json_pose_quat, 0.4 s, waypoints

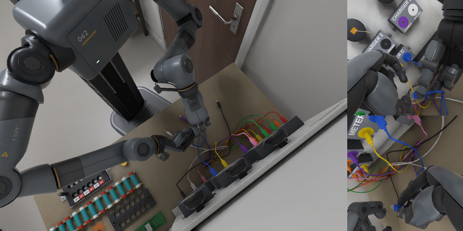R 485 -59 169, 19 98 -8, 40 -15 -90, 1, tips 16 38 123, 24 56 125, 6 55 124, -13 42 56. L 494 -41 201, 23 0 -97, -80 58 -18, 12, tips 17 -26 107, 26 -67 109, 6 -44 75, -13 -40 67. Base. Camera 587 -229 911, -25 23 -94, 82 56 -8
{"right": {"position": [0.485, -0.059, 0.169], "rotation": [0.644, -0.730, -0.090, -0.211], "gripper": 0.001, "thumb": [0.016, 0.038, 0.123], "index": [0.024, 0.056, 0.125], "middle": [0.006, 0.055, 0.124], "ring": [-0.013, 0.042, 0.056]}, "left": {"position": [0.494, -0.041, 0.201], "rotation": [0.101, -0.458, 0.882, -0.052], "gripper": 0.012, "thumb": [0.017, -0.026, 0.107], "index": [0.026, -0.067, 0.109], "middle": [0.006, -0.044, 0.075], "ring": [-0.013, -0.040, 0.067]}, "base": [0.000, 0.000, 0.000]}

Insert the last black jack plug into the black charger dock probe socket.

{"right": {"position": [0.498, -0.064, 0.173], "rotation": [0.643, -0.728, -0.035, -0.235], "gripper": 0.000, "thumb": [0.023, 0.076, 0.101], "index": [0.022, 0.035, 0.114], "middle": [0.006, 0.036, 0.113]}, "left": {"position": [0.493, -0.025, 0.191], "rotation": [0.090, -0.509, 0.855, -0.052], "gripper": 0.008, "thumb": [0.018, -0.028, 0.107], "index": [0.026, -0.064, 0.108], "middle": [0.006, -0.044, 0.074], "ring": [-0.013, -0.040, 0.066]}}
